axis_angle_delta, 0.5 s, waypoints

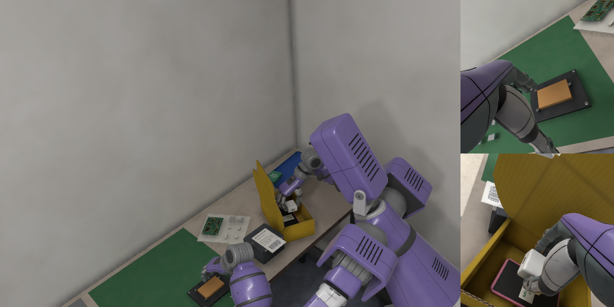R 467 -137 113, 0 0 -100, 63 78 0, 35, tips 15 21 124, 20 70 126, 4 70 125, -13 70 122. L 492 310 115, 0 0 -100, -100 0 0, 96, tips 15 12 123, 21 -106 124, 4 -106 125, -13 -107 122. Base. Camera -221 1036 1291, 53 -65 -55, -82 -56 -13

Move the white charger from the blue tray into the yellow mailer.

right position: 0.0 0.4 -3.1; rotation: -0.64 0.16 -0.75 0.4; gripper: 2.0; thumb: 0.0 2.3 -0.6; index: 0.0 -1.4 -0.3; middle: 0.0 -0.7 -0.2; ring: 0.0 -0.3 -0.1
left position: 0.0 0.0 0.0
